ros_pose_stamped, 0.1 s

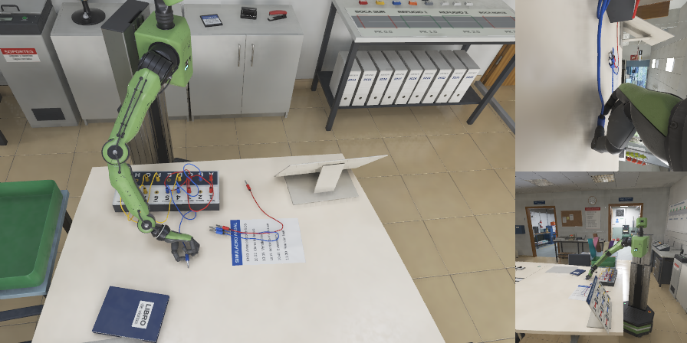R 332 -631 5, 51 -58 -63, 77 64 2, 13, tips 17 27 107, 17 67 107, 7 44 74, -10 40 66. Base. Camera 630 -1222 1358, -8 63 -77, 97 22 8
pose: {position: {x: 0.3324, y: -0.6310, z: 0.0053}, orientation: {x: 0.387, y: 0.817, z: -0.171, w: 0.393}}
gripper: {position: 0.0132}
thumb: {thumb_x: 0.0170, thumb_y: 0.0270, thumb_z: 0.1065}
index: {index_x: 0.0173, index_y: 0.0666, index_z: 0.1075}
middle: {middle_x: 0.0065, middle_y: 0.0438, middle_z: 0.0737}
ring: {ring_x: -0.0102, ring_y: 0.0399, ring_z: 0.0659}
base: {forward: 0.0000, left: 0.0000, turn_left: 0.000}

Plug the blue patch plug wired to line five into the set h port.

pose: {position: {x: 0.3323, y: -0.6313, z: 0.0153}, orientation: {x: 0.380, y: 0.824, z: -0.162, w: 0.387}}
gripper: {position: 0.0134}
thumb: {thumb_x: 0.0169, thumb_y: 0.0271, thumb_z: 0.1064}
index: {index_x: 0.0171, index_y: 0.0666, index_z: 0.1074}
middle: {middle_x: 0.0065, middle_y: 0.0438, middle_z: 0.0731}
ring: {ring_x: -0.0102, ring_y: 0.0399, ring_z: 0.0660}
base: {forward: 0.0001, left: 0.0000, turn_left: 0.000}
